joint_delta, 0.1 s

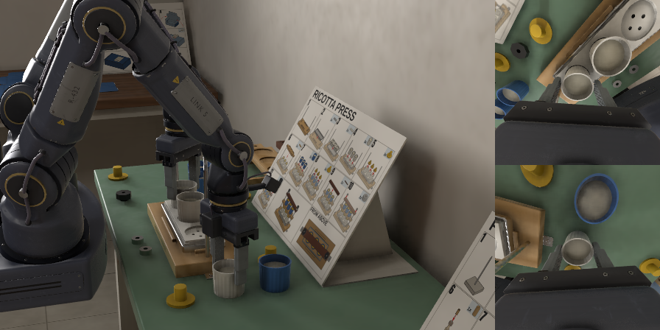R joints 23 22 10 121 -39 39 -3, 365 -297 42, 0 0 -100, 34 -94 0, 57. L joints -27 35 11 115 -31 47 11, 349 11 86, 0 0 -100, -77 -64 0, 64. Torso joints 479. Base. Camera 61 -1455 645, 26 91 -32, 96 -28 0

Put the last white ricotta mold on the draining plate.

R500500500500500500500495 L500500500500499499501510 B500500500
